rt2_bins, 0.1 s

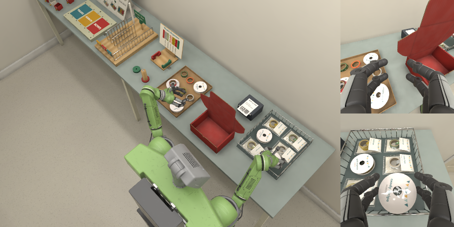R 596 -141 91, 66 0 -75, 0 -100 0, 75, tips 18 -46 146, 18 46 147, -18 50 146, -18 -50 146. L 461 460 206, 74 -35 -57, -43 -90 1, 42, tips 18 29 147, 18 -29 146, -18 -29 146, -18 29 146. Base. Camera -215 -376 1789, 29 44 -85, 74 -67 -9

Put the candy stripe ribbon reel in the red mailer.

0 126 128 136 128 128 128 102 128 128 128 128 128 128 128 127 128 128 129 128 128 128 128 128 128 128 171 128 128 128 128 128 128 128 128 128 128 128 128 128 128 128
